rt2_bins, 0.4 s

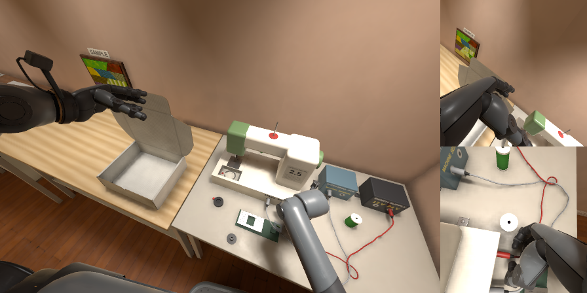R 457 -175 36, 45 49 -75, -41 -63 -66, 14, tips 17 25 108, 26 67 109, 6 44 75, -13 40 67. L 454 289 476, 40 -78 -47, -84 -52 15, 96, tips 17 13 122, 29 -106 123, 6 -107 125, -18 -107 121. Base. Camera 128 16 722, 67 14 -73, 20 -98 0

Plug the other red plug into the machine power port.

0 95 98 165 128 128 152 222 128 128 128 128 128 128 128 128 128 128 128 128 128 128 128 128 128 128 0 128 128 128 128 128 128 128 128 128 128 128 128 128 128 128
